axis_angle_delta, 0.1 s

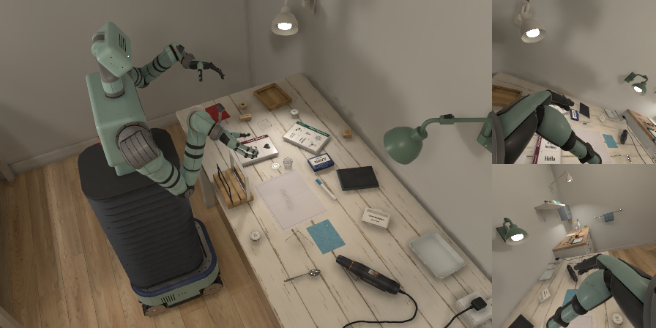R 410 -267 377, 88 -8 -46, -10 -99 -3, 81, tips 13 -10 103, 18 89 104, 3 90 105. L 395 141 399, 8 -96 -27, -97 -14 20, 81, tips 13 10 103, 18 -89 104, 3 -89 105. Base. Camera 65 -1299 1462, 20 65 -74, 93 -36 -6

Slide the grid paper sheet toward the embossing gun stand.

right position: 0.1 -0.5 -0.2; rotation: 0.97 0.22 -0.12 0.2
left position: 0.1 -0.5 0.0; rotation: 1.00 -0.04 -0.03 0.3
base: 0.4 -2.5 0.1
